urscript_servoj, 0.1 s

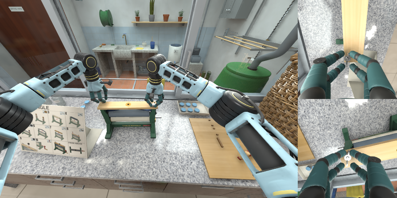R joints 88 10 -74 65 81 -103 -24, 551 -37 255, 1 0 -100, 23 97 0, 7, tips 19 -10 131, 19 13 131, -19 15 131, -19 -15 131. L joints 93 38 -83 67 89 -100 27, 583 266 256, 0 -1 -100, -100 3 0, 10, tips 18 12 131, 19 -14 131, -19 -13 131, -19 14 131. Torso joints 842. Base. Camera 141 0 631, 76 -1 -65, -2 -100 0
servoj([1.5380, 0.1804, -1.2841, 1.1300, 1.4108, -1.8001, -0.4158]) # right
rq_move(240) # right
set_thumb([0.019, -0.010, 0.131]) # right
set_index([0.019, 0.013, 0.131]) # right
set_middle([-0.019, 0.015, 0.131]) # right
set_ring([-0.019, -0.015, 0.131]) # right
servoj([1.6301, 0.6694, -1.4419, 1.1623, 1.5540, -1.7367, 0.4647]) # left
rq_move(232) # left
set_thumb([0.018, 0.012, 0.131]) # left
set_index([0.019, -0.014, 0.131]) # left
set_middle([-0.019, -0.013, 0.131]) # left
set_ring([-0.019, 0.014, 0.131]) # left
set_torso([0.842])
set_base([0.000, 0.000, 0.0000])

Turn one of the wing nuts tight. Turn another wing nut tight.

servoj([1.5330, 0.1764, -1.2745, 1.1283, 1.4002, -1.8086, -0.1276]) # right
rq_move(255) # right
set_thumb([0.019, -0.005, 0.131]) # right
set_index([0.019, 0.008, 0.131]) # right
set_middle([-0.019, 0.011, 0.131]) # right
set_ring([-0.019, -0.011, 0.131]) # right
servoj([1.6473, 0.6641, -1.4700, 1.1503, 1.5734, -1.7289, 0.1896]) # left
rq_move(251) # left
set_thumb([0.018, 0.008, 0.131]) # left
set_index([0.019, -0.009, 0.131]) # left
set_middle([-0.019, -0.008, 0.131]) # left
set_ring([-0.019, 0.009, 0.131]) # left
set_base([0.000, 0.000, 0.0004])
